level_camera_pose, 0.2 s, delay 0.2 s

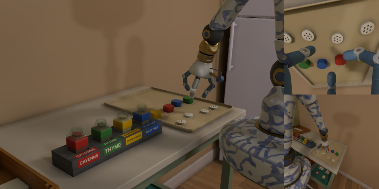R 202 350 1148, -19 96 22, -97 -15 -19, 56, tips 0 -44 145, 28 16 135, -27 16 133. Base. Camera 444, 0 29 96, 100 0 0
R551587537481596522403485481056t500500500i500500500m500500500 B500500500

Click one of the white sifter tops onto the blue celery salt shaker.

R568593551494599512401496488043t500511493i497499498m503498499
